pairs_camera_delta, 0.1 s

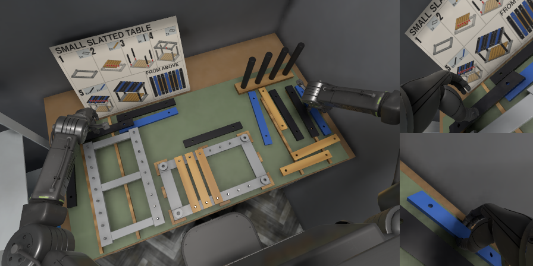R 462 -101 935, -2 38 92, 95 -29 14, 25, tips 12 20 105, 20 57 105, 5 57 105, -8 36 47, -18 35 43. L -370 -30 816, -2 38 92, 35 87 -35, 38, tips 13 -14 104, 20 -65 105, 6 -64 105, -9 -34 55, -19 -34 49. Base. Camera 847, 2 -38 -92

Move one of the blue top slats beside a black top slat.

R: position x=-1 y=+0 z=+1 grip=-15 thumb thumb_x=+1 thumb_y=+8 thumb_z=-1 index index_x=+0 index_y=-4 index_z=+0 middle middle_x=+0 middle_y=-3 middle_z=-1 ring ring_x=+0 ring_y=+0 ring_z=+0 little little_x=+0 little_y=+0 little_z=+0 | L: position x=+0 y=+0 z=+0 grip=-1 thumb thumb_x=+0 thumb_y=+0 thumb_z=+0 index index_x=+0 index_y=+0 index_z=+0 middle middle_x=+0 middle_y=+0 middle_z=+0 ring ring_x=+0 ring_y=+0 ring_z=+0 little little_x=+0 little_y=+0 little_z=+0 | base forward=+0 left=+0 turn_left=+0.0
